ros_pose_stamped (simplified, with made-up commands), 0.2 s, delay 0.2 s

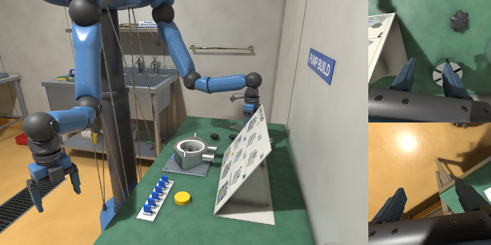R 354 -561 133, 1 0 -100, 10 99 0, 94. L 566 263 124, 0 -1 -100, -14 99 -1, 52. Base. Camera 995 -783 596, -57 72 -38, 79 62 -2
right_pose: {position: {x: 0.3538, y: -0.5609, z: 0.1331}, orientation: {x: 0.050, y: 0.999, z: -0.001, w: 0.003}}
right_gripper: {position: 0.0940}
left_pose: {position: {x: 0.5656, y: 0.2630, z: 0.1239}, orientation: {x: 0.071, y: -0.997, z: 0.003, w: 0.002}}
left_gripper: {position: 0.0518}
base: {forward: 0.0000, left: 0.0000, turn_left: 0.000}

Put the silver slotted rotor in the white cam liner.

right_pose: {position: {x: 0.3540, y: -0.5611, z: 0.1328}, orientation: {x: 0.050, y: 0.999, z: -0.001, w: 0.003}}
left_pose: {position: {x: 0.6182, y: 0.3311, z: 0.0946}, orientation: {x: 0.062, y: -0.998, z: -0.002, w: 0.001}}
base: {forward: 0.0001, left: -0.0001, turn_left: 0.000}
